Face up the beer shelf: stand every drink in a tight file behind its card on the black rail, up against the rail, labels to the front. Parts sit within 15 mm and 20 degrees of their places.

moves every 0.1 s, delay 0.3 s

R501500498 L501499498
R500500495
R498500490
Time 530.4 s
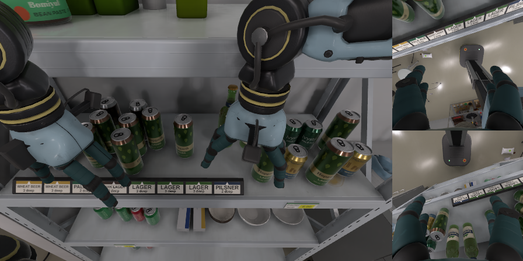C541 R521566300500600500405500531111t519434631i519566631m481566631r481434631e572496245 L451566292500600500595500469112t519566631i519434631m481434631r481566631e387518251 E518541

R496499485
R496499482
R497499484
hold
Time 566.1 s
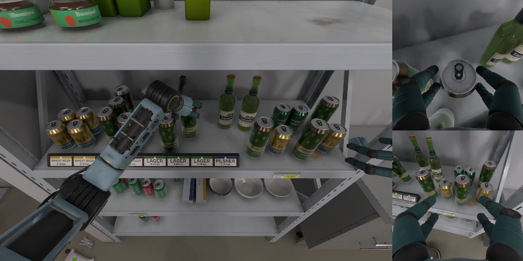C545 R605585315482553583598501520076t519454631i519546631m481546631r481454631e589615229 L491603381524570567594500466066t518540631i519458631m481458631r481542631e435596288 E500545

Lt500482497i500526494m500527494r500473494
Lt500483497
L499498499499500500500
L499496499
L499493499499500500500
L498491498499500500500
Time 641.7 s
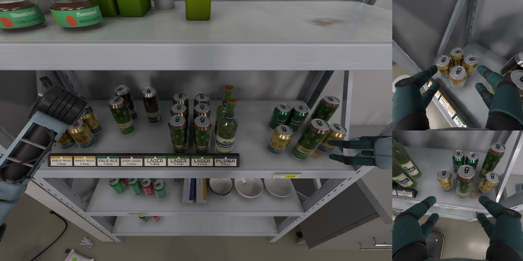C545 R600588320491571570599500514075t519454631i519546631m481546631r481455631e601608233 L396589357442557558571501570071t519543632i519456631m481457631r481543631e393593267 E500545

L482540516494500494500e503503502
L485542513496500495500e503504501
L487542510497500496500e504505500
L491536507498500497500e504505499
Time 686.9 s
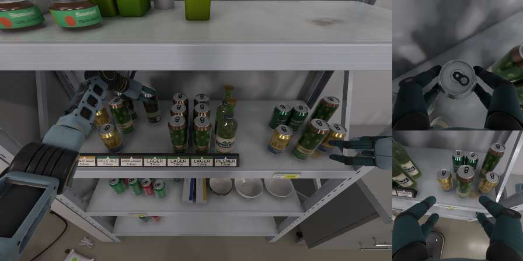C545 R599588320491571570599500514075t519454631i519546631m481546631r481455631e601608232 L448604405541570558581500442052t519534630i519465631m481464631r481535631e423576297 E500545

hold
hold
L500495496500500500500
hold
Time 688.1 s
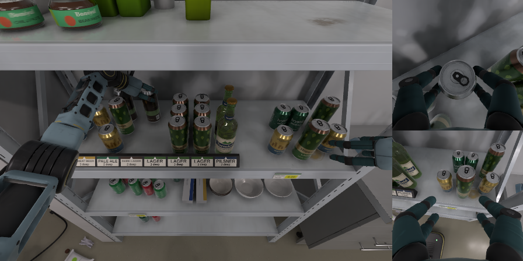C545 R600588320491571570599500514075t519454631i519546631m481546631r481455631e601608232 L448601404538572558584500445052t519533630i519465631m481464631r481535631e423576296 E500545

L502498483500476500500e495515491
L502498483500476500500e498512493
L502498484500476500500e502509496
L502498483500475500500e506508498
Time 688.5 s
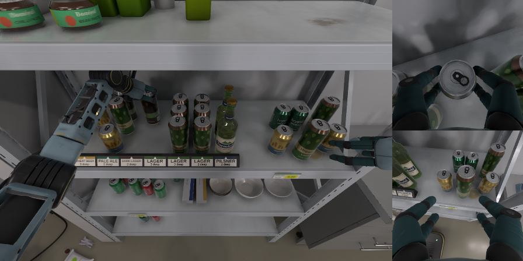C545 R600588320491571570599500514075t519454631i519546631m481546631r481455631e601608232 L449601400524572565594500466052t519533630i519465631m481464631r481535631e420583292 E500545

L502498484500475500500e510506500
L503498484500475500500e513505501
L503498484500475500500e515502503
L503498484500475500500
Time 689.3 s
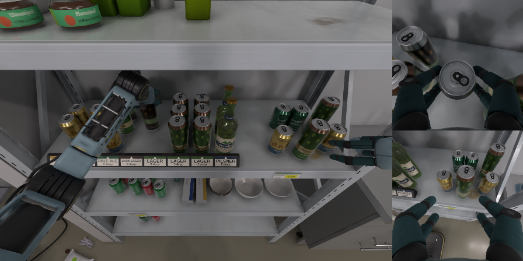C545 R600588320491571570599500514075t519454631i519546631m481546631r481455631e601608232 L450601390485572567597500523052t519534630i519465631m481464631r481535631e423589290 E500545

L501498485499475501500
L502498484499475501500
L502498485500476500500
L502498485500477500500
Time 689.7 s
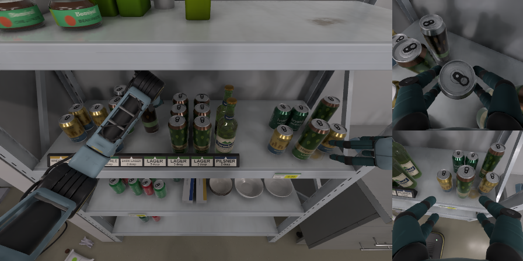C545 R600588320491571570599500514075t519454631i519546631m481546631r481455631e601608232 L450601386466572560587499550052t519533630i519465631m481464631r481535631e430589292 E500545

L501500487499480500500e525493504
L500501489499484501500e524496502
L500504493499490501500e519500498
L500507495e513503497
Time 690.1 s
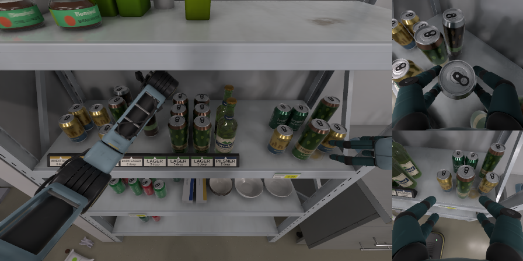C545 R599588320491571570599500514075t519454631i519546631m481546631r481455631e601608232 L450601381451572548569499572052t519534630i519465631m481464631r481535631e437587294 E500545

L499506496500498500500
hold
hold
hold
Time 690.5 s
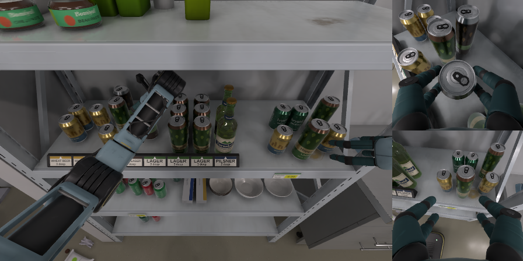C545 R599588320491571570599500514075t519454631i519546631m481546631r481455631e601608232 L450603379444572540558500581052t519533630i519465631m481464631r481535631e444587294 E500545

hold
L498501499t500486498i501521496m501522496r501478496
L498500499t500495499i500507499m500508499r500493499e505500500
Lt500501500i500499500m500499500r500501500e507501499
Lt500503500i500497500m500497500r500503500
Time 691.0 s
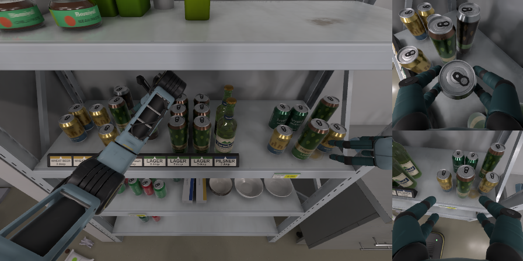C545 R599588320491571570599500514075t519454631i519546631m481546631r481455631e601608232 L450603379443572540558500582052t519534630i519465631m481464631r481535631e444588294 E500545

L499499499t500505500i500495500m500495500r500505500
L498497499t500512500i500489500m500489500r500511500e507501499
L500491497501500501500t499512500i500491500m500491500r500511500e510501498
L502483494502501503500t499507501m500495500r500506500e512503496
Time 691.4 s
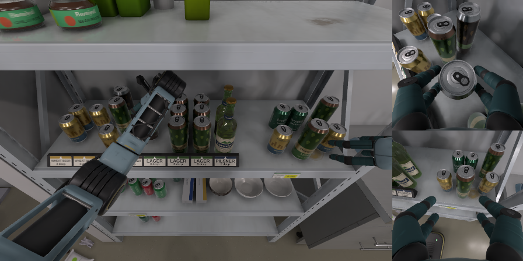C545 R599588320491571570599500514075t519454631i519546631m481546631r481455631e601608233 L450604379444572540558500582057t519536630i519463631m481462631r481538631e445588293 E500545

L503475492505504506500t500501501i500498500r500501500e509507494
L501471490506507508500e505512492
L497473489507510509500e499517489
L494478488507513508500e492520487
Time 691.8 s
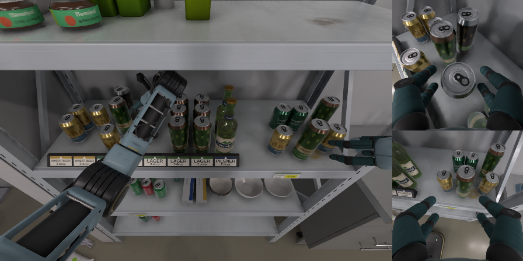C545 R599588320491571570599500514075t519454631i519546631m481546631r481455631e601608232 L451600378443571541558500581077t518548631i519454631m481454631r481547631e448589292 E500545

L490484489506516507500
L488488489505518505500
L485493489504519504500
L483495490503520503500
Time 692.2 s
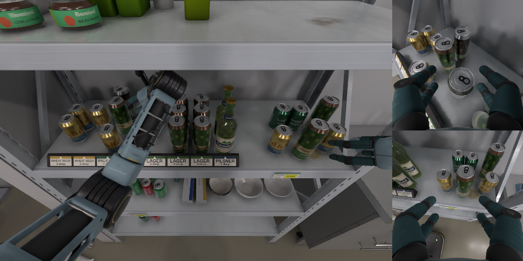C545 R599588320490571570599500514075t519454631i519546631m481546631r481455631e601608233 L450591375443562554568499573076t519546632i519454631m481454631r481547631e448594289 E500545

L481497491502521502500
L480498492501522501500
L479499493500522500500
L478499494500522500500
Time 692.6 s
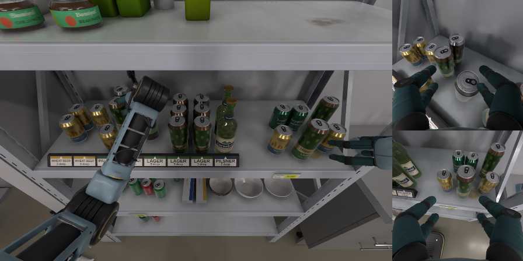C545 R599588320490571570599500514075t519454631i519546631m481546631r481455631e601608233 L446589373454557568583500555076t519546632i519454631m481454631r481547631e440602283 E500545

L476499496500522500500e467507483
L475499497500523500500e466504484
L474499497500523500500e466502484
L474499498500524499500
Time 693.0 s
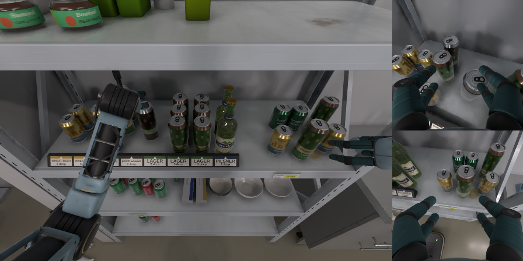C545 R599588320490571570599500514075t519454631i519546631m481546631r481455631e601608233 L441589371471557577594500535076t519546632i519454631m481454631r481547631e430607277 E500545

L473499499500524499500
L473499500501524499500
L473499500501524500500
L474499501500524500500
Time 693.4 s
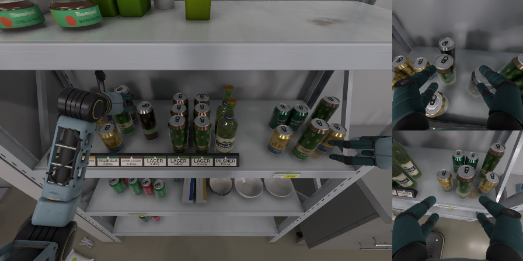C545 R600588320490571570599500514075t519454631i519546631m481546631r481455631e601608233 L432589371496557582600500505076t519546632i519454631m481454631r481546631e419608271 E500545

L474499502500524500500
L475498504500524499500
L476499505500524499500
L477498506501524499500
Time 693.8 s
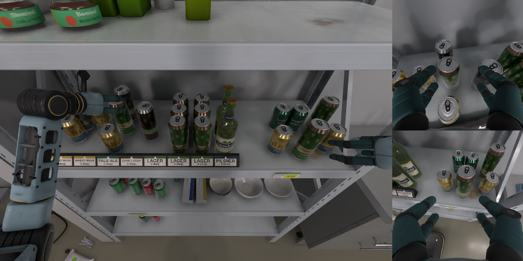C545 R600588320491571570599500514075t519454631i519546631m481546631r481455631e601608233 L424589372519557580597500477076t519546632i519454631m481454631r481546631e410606268 E500545

L479499507501524500500
L480499507501524500500
L481499507500523500500
L483498507500521500500
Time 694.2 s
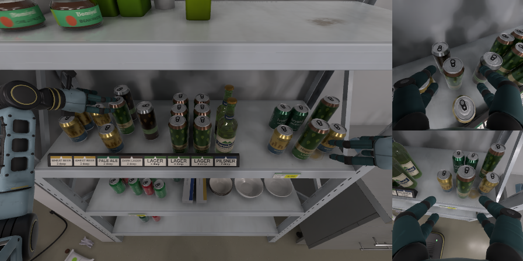C545 R600588320491571570599500514075t519454631i519546631m481546631r481455631e601608233 L417589374541557571587500450076t519546632i519454631m481454631r481546631e404600270 E500545

L487498506500517500500
L491498503501512500500
L495499501
hold
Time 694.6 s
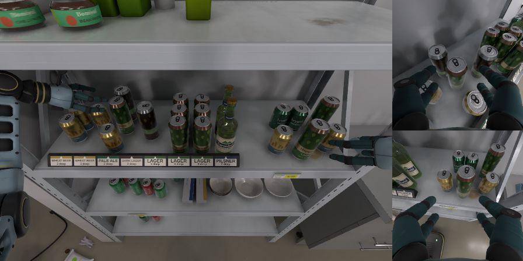C545 R600588320491571570599500514075t519454631i519546631m481546631r481455631e601608233 L411589376559557558570499429076t519546632i519454631m481454631r481546631e401591277 E500545

L500499499500501500500
hold
hold
hold
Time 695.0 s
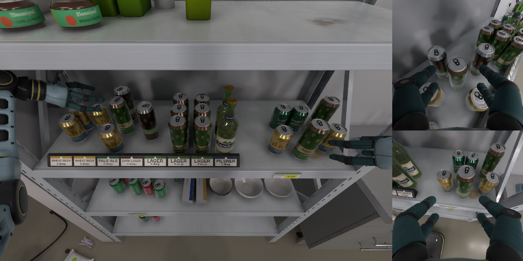C545 R600588320491571570599500514075t519454631i519546631m481546631r481455631e601608232 L409588377563556553564500423076t519546632i519454631m481454631r481546631e401585281 E500545

L506503503498500503500
L512508508497500505500
L519514514495500507500
L523520518494499508500
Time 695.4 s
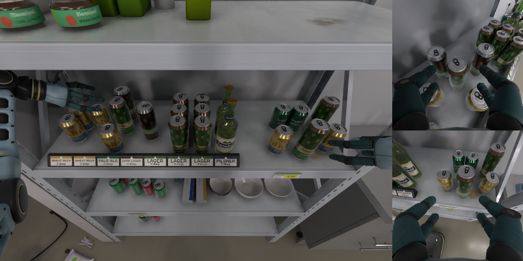C545 R600588320491571570599500514075t519454631i519546631m481546631r481455631e601608233 L409588377564556553564500423076t519546632i519454631m481454631r481546631e401585282 E500545

L524525519493499509500
L522528517494499508500
L517526512495500506500
L510521506497500504500
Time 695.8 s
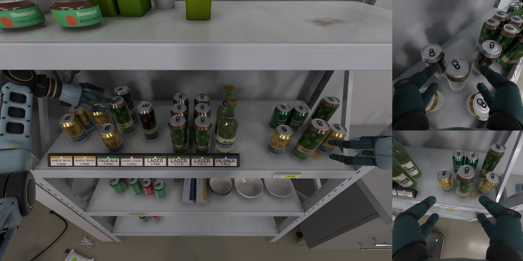C545 R600588320491571570599500514075t519454631i519546631m481546631r481455631e601608233 L415594382559564549564500423076t519546632i519454631m481454631r481546631e404583285 E500545

L505512502
hold
hold
hold
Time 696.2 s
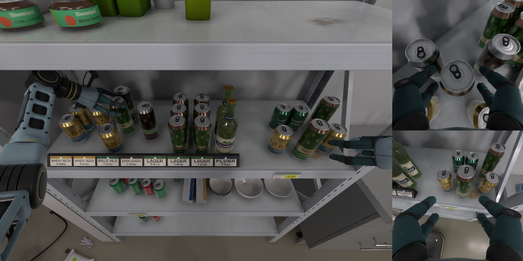C545 R600588320491571570599500514075t519454631i519546631m481546631r481455631e601608232 L420603386555571545564500423076t519546632i519454631m481454631r481546631e408581289 E500545

hold
Lt500489500i500512500m500511500r500488500
hold
Lt500490500i500512500m500511500r500488500
Lt500499500i500503500m500503500r500497500
Lt500494499i500512499m500511499r500489499
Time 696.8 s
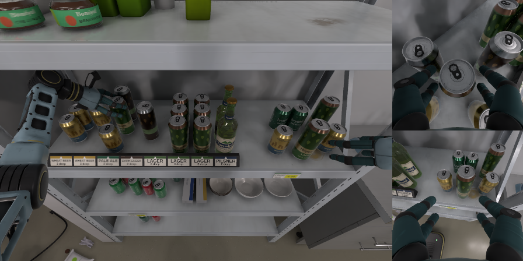C545 R600588320491571570599500514075t519454631i519546631m481546631r481455631e601608232 L421604387554571545564500423073t519544632i519456631m481455631r481545631e409581289 E500545

Lt500487497i500523495m500522495r500478495
Lt500482496i500529493m500528493r500472493
hold
L500498498
L500496498500500501500
L500494498
L500491498499500501500r500473493
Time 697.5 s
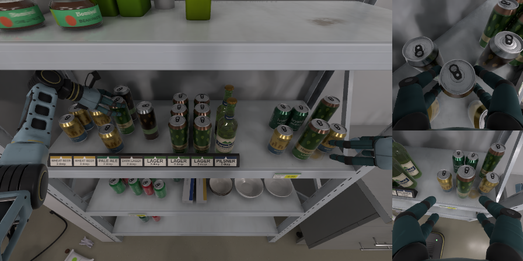C545 R600588320491571570599500514075t519454631i519546631m481546631r481455631e601608232 L421604387554571545564500423053t519534631i519465631m481465631r481535631e409581289 E500545

L500490498
hold
L500494497
hold
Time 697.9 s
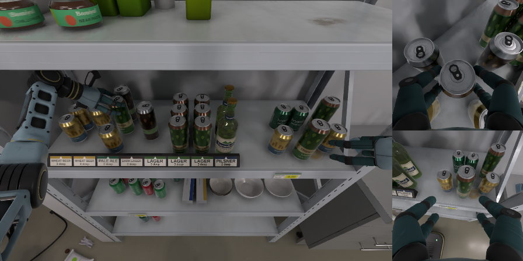C545 R600588320491571570599500514075t519454631i519546631m481546631r481455631e601608232 L421602387553572544564500423053t519534631i519465631m481465631r481535631e409581289 E500545

hold
hold
L507497499500496500500
L514497500500493500500
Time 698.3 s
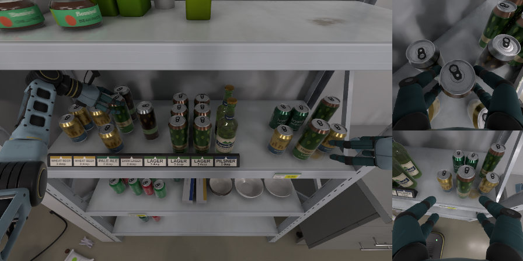C545 R600588320491571570599500514075t519454631i519546631m481546631r481455631e601608232 L421601387553572544564500423053t519534631i519465631m481465631r481535631e409580289 E500545

L521498501501492500500
L525499504501493500500
L529499513500493500500
L533498522500492500500
L533498529500490500500
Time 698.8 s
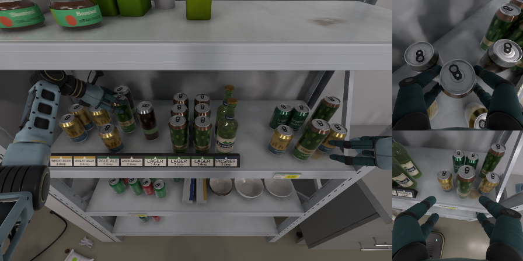C545 R600588320491571570599500514075t519454631i519546631m481546631r481455631e601608232 L424601387550572547569500427053t519534631i519465631m481465631r481535631e410583288 E500545

L531498531501488500500
L528497530501488500500
L527497526501488500500
L529497522501489500500
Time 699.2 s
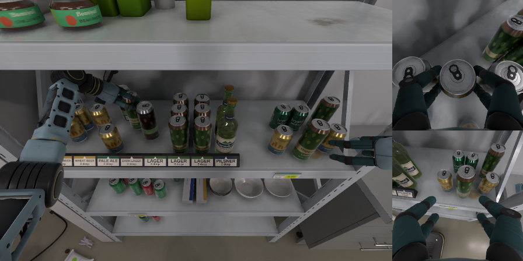C545 R600588320491571570599500514075t519454631i519546631m481546631r481455631e601608232 L434601394546573551575500434053t519534631i519465631m481465631r481535631e416582292 E500545

L533497516501489500500
L536497502
L537497485500497500500
L532498469500503500500
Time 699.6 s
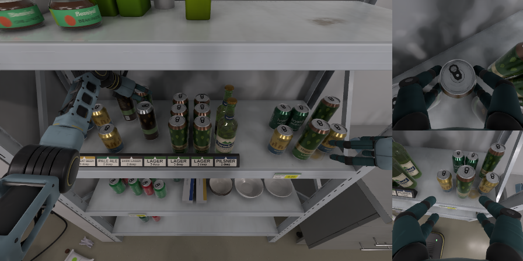C545 R600588320491571570599500514075t519454631i519546631m481546631r481455631e601608232 L444601405538572557583500445053t519534631i519465631m481465631r481535631e425576297 E500545

L525498459500506500500
L515499461500508500500e488528483
L507501470500507500500e489518487
L503505482e493510492
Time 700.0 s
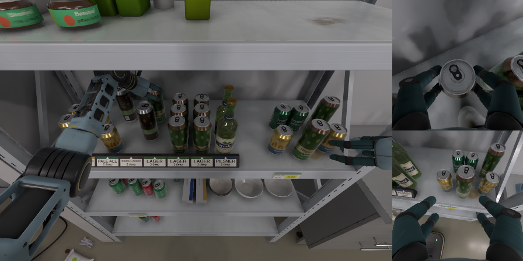C545 R599588320491571570599500514075t519454631i519546631m481546631r481455631e601608232 L456601403535572560586500449053t519534631i519465631m481465631r481535631e428581295 E500545

L500508491
hold
L499502497
hold
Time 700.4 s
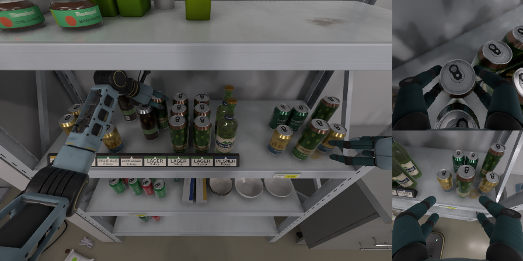C545 R600588320491571570599500514075t519454631i519546631m481546631r481455631e601608232 L460602393539572557583501444053t519534631i519465631m481465631r481535631e425590291 E500545

hold
hold
hold
L500501499t499492499i500514498m500514498r500486498
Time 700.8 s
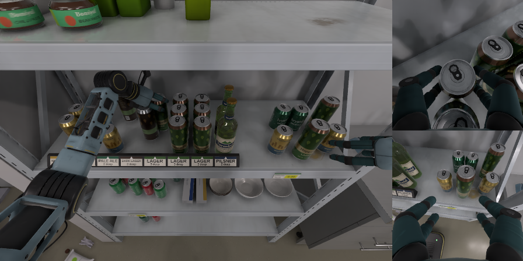C545 R600588320491571570599500514075t519454631i519546631m481546631r481455631e601608232 L460604392539572557582501443053t519534631i519465631m481465631r481535631e424591290 E500545

L500500499t499500500i500501500m500499500r500500501
Lt500502500i500498500m500498500r500502500
L499499498t500504500i500496500m500496500r500504500
Lt500508500i500493500m500493500r500508500
L499497498t500508500i500493500m500493500
L498490496502500499500t500505500i500495500m500496500r500505500
L495481492504500497500i500499500m500499500r500501500
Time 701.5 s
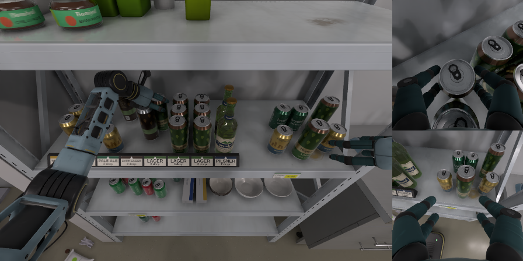C545 R600588320491571570599500514075t519454631i519546631m481546631r481455631e601608232 L460604392539572557582500442060t519537631i519461631m481461631r481538631e425590290 E500545

L488472483507500495500
L480467474510500493500
L473469463511499492500
L468475456510499493500
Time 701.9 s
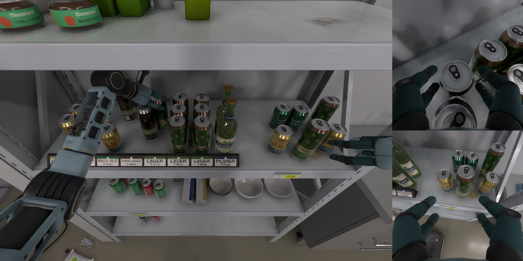C545 R599588320491571570599500514075t519454631i519546631m481546631r481455631e601608232 L460600391541570559582500443071t519543631i519456631m481456631r481543631e424591290 E500545

L465485452507500495500
L465492453504501497500
L471497461
L478498471
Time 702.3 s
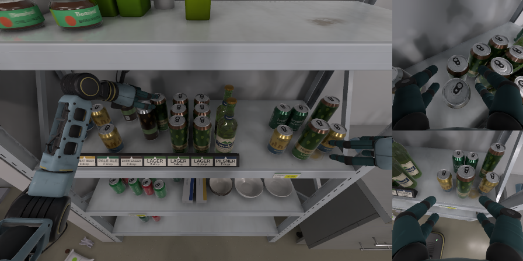C545 R600588320490571570599500514075t519454631i519546631m481546631r481455631e601608233 L451590379545559567583501444071t519543631i519457631m481456631r481543631e416598281 E500545

L487499483
L494500492500501500500
hold
hold
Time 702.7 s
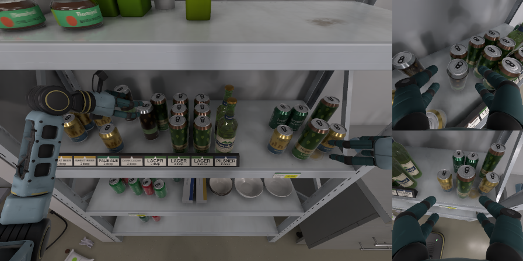C545 R600588320491571570599500514075t519454631i519546631m481546631r481455631e601608233 L442588367547556568582501443071t519543631i519457631m481457631r481543631e408604270 E500545

hold
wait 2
L499499499
L498500499
hold
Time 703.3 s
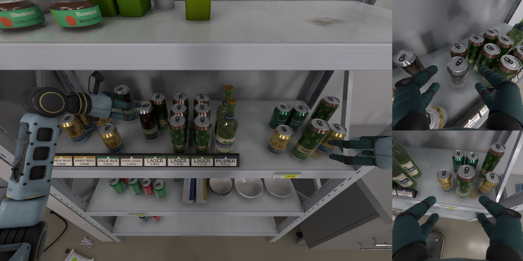C545 R600588320491571570599500514075t519454631i519546631m481546631r481455631e601608233 L441589366547556568582501443071t519543631i519457631m481457631r481543631e407604268 E500545

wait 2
L504503504498500501500t500504500i500496500m500496500r500504500
L509507510495500502500
L514514518493500504500m500497500
L518520523491500506500
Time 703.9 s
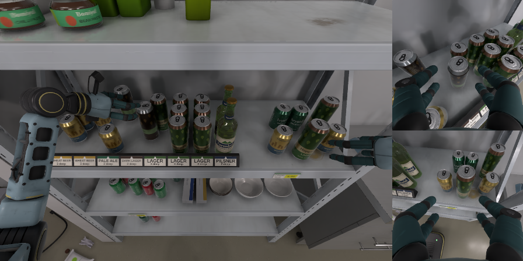C545 R600588320491571570599500514075t519454631i519546631m481546631r481455631e601608233 L441589366547556568582501443071t519543631i519457631m481457631r481543631e407604268 E500545

L518525524491500507500
L517528522492500506500
L512525515495500504500
L507520509497500503500
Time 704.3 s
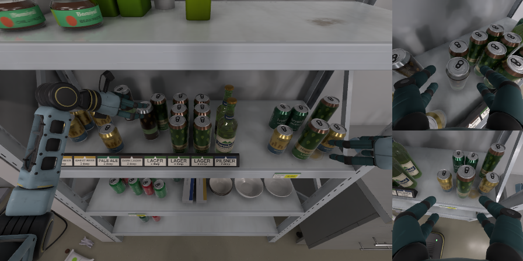C545 R600588320491571570599500514075t519454631i519546631m481546631r481455631e601608233 L445593372545563563582500442078t519547631i519453631m481453631r481546631e410601274 E500545

L502513503
hold
hold
hold
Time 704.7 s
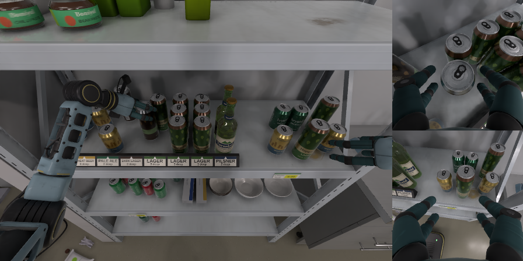C545 R599588320491571570599500514075t519454631i519546631m481546631r481455631e601608232 L449602378541570558582500442078t519547631i519453631m481453631r481547631e413599279 E500545

L500499499
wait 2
Lt500493501i500505500m500505500r500495500
Lt500487501i500511500m500512500r500489500
Lt500488500i500511500
